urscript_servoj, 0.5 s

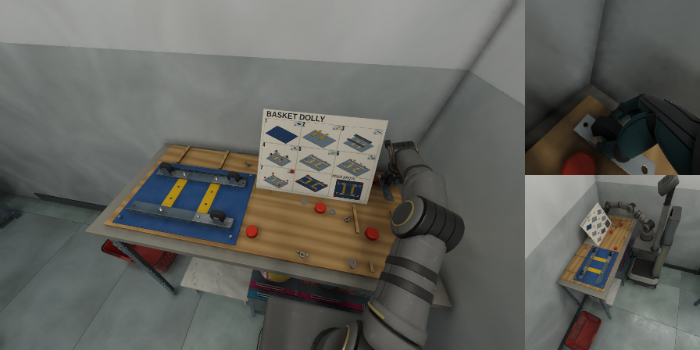R joints 25 56 17 51 -37 54 93, 658 -211 918, 32 26 -91, 7 -97 -25, 24, tips 12 21 104, 20 57 105, 5 57 105. Torso joints 520. Base. Head 11 45. Camera 20 174 1495, 69 14 -71, 19 -98 0
servoj([0.4327, 0.9756, 0.2976, 0.8928, -0.6494, 0.9434, 1.6294])
rq_move(180)
set_thumb([0.012, 0.021, 0.104])
set_index([0.020, 0.057, 0.105])
set_middle([0.005, 0.057, 0.105])
set_torso([0.520])
set_base([0.000, 0.000, 0.0000])
set_head([0.1941, 0.7857])

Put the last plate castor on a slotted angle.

servoj([0.4697, 0.8511, 0.3281, 0.8990, -0.6058, 1.0494, 1.5566])
rq_move(227)
set_thumb([0.015, 0.046, 0.095])
set_index([0.018, 0.043, 0.101])
set_middle([0.005, 0.044, 0.100])
